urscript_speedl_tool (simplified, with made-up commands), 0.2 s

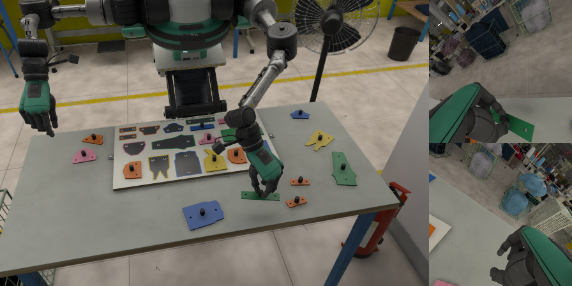R -458 608 723, 0 100 0, 11 0 -99, 13, tips 15 27 125, 15 66 125, 7 44 74, -10 40 66, -21 39 60. L 131 725 589, 1 100 0, -71 1 71, 2, tips 15 -33 124, 16 -56 126, 6 -44 67, -9 -40 59, -21 -41 54. Base. Camera 783, 0 68 74, 100 0 0

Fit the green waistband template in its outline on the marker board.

right: speedl(in_tool([0.000, 0.000, 0.000, 0.00, 0.00, 0.00]), a=5)
right: rq_move(222)
right: set_thumb([0.000, 0.000, 0.000])
right: set_index([0.000, 0.000, 0.000])
right: set_middle([0.000, 0.000, 0.000])
right: set_ring([0.000, 0.000, 0.000])
right: set_little([0.000, 0.000, 0.000])
left: speedl(in_tool([-0.050, 0.160, -0.015, 0.01, -0.01, 1.13]), a=5)
left: rq_move(255)
left: set_thumb([0.000, 0.000, 0.000])
left: set_index([0.000, 0.000, 0.000])
left: set_middle([0.000, 0.000, -0.008])
left: set_ring([0.000, 0.000, 0.000])
left: set_little([-0.003, 0.001, -0.007])
set_base([0.000, 0.000, 0.00])
